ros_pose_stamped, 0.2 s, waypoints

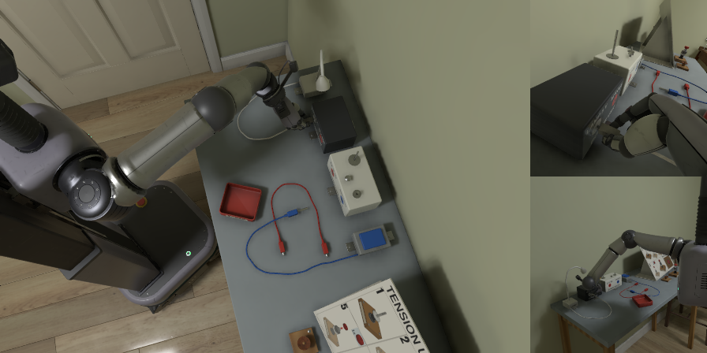R 585 -251 44, 50 -29 -82, -50 -87 0, 2, tips 12 29 104, 13 49 105, 6 37 55, -8 34 49. Base. Camera 166 -579 1154, 19 25 -95, 71 -70 -4
pose: {position: {x: 0.5850, y: -0.2511, z: 0.0439}, orientation: {x: 0.921, y: -0.245, z: 0.291, w: 0.078}}
gripper: {position: 0.0016}
thumb: {thumb_x: 0.0123, thumb_y: 0.0287, thumb_z: 0.1042}
index: {index_x: 0.0133, index_y: 0.0486, index_z: 0.1053}
middle: {middle_x: 0.0057, middle_y: 0.0372, middle_z: 0.0549}
ring: {ring_x: -0.0084, ring_y: 0.0340, ring_z: 0.0493}
base: {forward: 0.0000, left: 0.0000, turn_left: 0.000}

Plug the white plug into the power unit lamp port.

pose: {position: {x: 0.5857, y: -0.2503, z: 0.0438}, orientation: {x: 0.920, y: -0.250, z: 0.290, w: 0.079}}
gripper: {position: 0.0000}
thumb: {thumb_x: 0.0163, thumb_y: 0.0547, thumb_z: 0.0917}
index: {index_x: 0.0188, index_y: 0.0236, index_z: 0.0913}
middle: {middle_x: 0.0057, middle_y: 0.0371, middle_z: 0.0547}
ring: {ring_x: -0.0084, ring_y: 0.0350, ring_z: 0.0486}
base: {forward: 0.0002, left: -0.0001, turn_left: 0.000}
